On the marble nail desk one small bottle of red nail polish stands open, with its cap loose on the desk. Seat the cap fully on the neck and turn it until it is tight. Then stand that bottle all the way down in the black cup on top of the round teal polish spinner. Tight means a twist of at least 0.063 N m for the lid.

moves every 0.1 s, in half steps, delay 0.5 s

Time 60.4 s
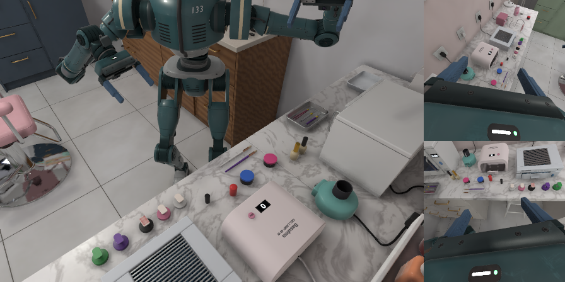C546 R443615415563559450439497420110e361630477 L564565413461554425416513553110e607599486

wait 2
Le495506485
Le494516478
Le491514472
Le491516472
Le489516471
Le486516465
R503502497500500500460 L497502497500500500460e486514468
R510508496499500499460 L490510493501500499460e494506486
R522514488497500497460 L481522488506498497460e500498500
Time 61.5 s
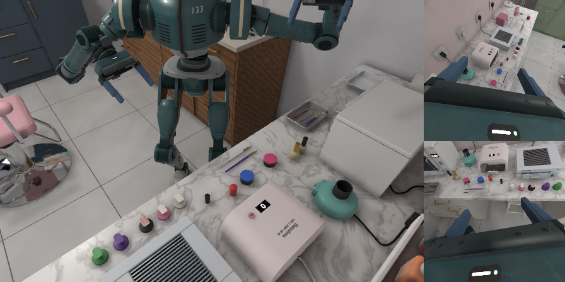C546 R443615415563559450439497421110e361630477 L564565413461554425416513553110e606602483

R538526478497500494460 L470538480508496497460e503496508
R554536466497502494460 L458554468511496497460e502496504
R566546460496502493460 L447568460515496495460
R572548456494502492500 L441572458517494497464
R574550454494502489500 L438572458517494497500e492490473
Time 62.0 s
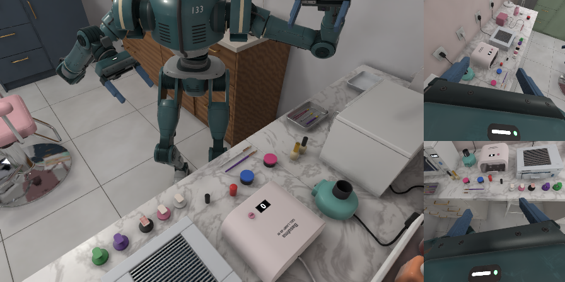C546 R444616415563558449439497421099e362631477 L563566412461554426416513553099e603605476

R575550456494502489500 L438574458515494495500e475516443
R575552456494502492500 L437574456517496494500e464528430
R574552454494502492500 L437574456517496494500e457530429
R574550454493504490500 L438572458517494497500
R575552456494504489500 L438576458517494497500
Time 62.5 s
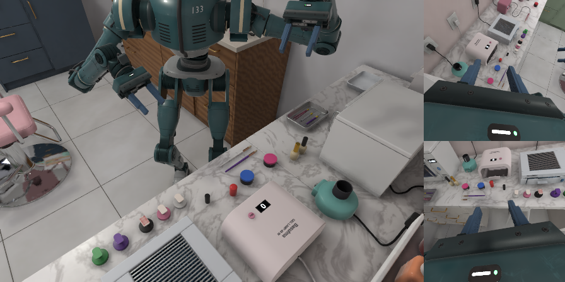C546 R458625406566553447438497421054e373639473 L552580404466564431414510551054e604602476

R575552456493502490500 L440574456515494495500
R570556456494502492500 L438574458517494494500
R561566462496502493500 L438572458517494494500
R550570468497502494500 L438572458515494495500
R532566478 L440572459515494495500
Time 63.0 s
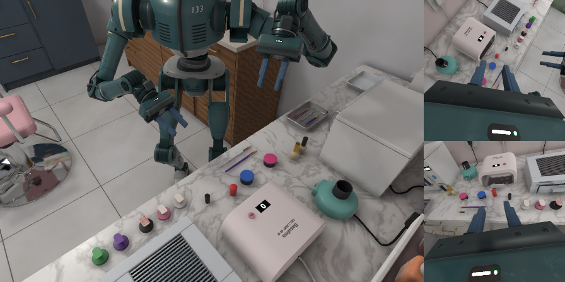C546 R479640393569543442437499423041e393649469 L534601391473577442412505547036e592609457

R517554485 L440574459515494495500
R507540493 L438572458515494495500
R503524497 L441574458515494495500
R500510500499500499500 L445578459515494495500
R500502500 L452584460513496495500
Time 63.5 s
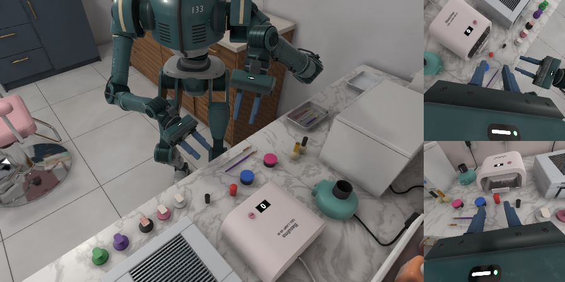C546 R495656384571537440436500423041e406653469 L518621380480586453410503543036e577616444

L461588463510498498500
L471586467506498500500
L482576475
L490560482
L497540489
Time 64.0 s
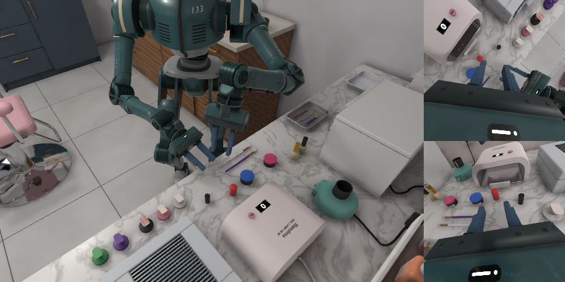C546 R497663382571536440436500424041e407654469 L505639370486592464408501539036e563619436

L498524493
hold
hold
hold
L500506497
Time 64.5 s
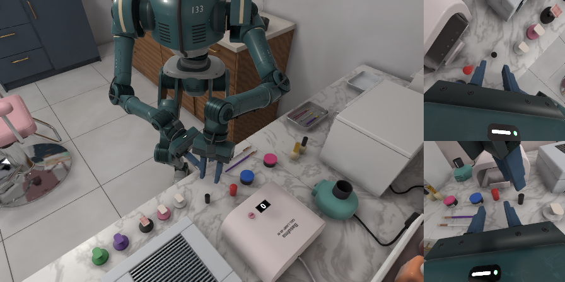C546 R497663382571536440436500424041e407654469 L497660362487594469407500538036e552624435

L498516490
L497534483
L494546478
L495548482
L494538486
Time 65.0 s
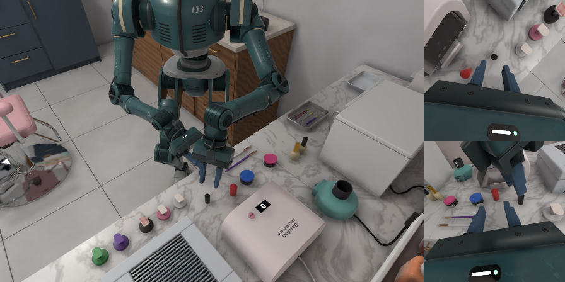C546 R497663382571536440436500424041e407654469 L497662362487594468407500538036e552625435

L498526490
L497516494
hold
hold
hold
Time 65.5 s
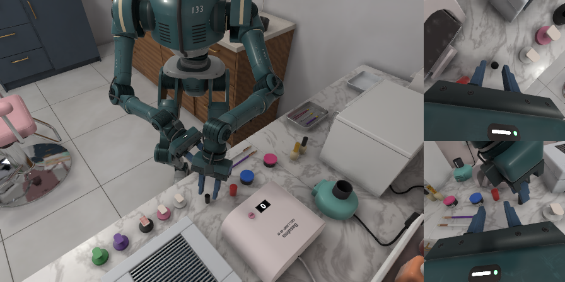C546 R497663382571536440436500424041e407654469 L496672358487594469407500538036e548626435

L501500499500500500476
hold
hold
hold
hold
hold
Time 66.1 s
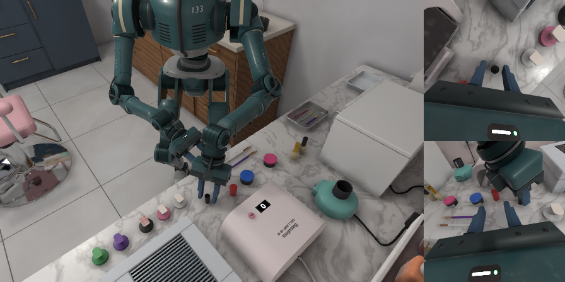C546 R497663382571536440436500424041e407654469 L496674357487594469407500538036e547627435

L500494500
L500486500
R503502497 L500468500
R508504494 L500446500e503488494
R519510485 L509430503500504500500
R529516475 L524426509501508499500
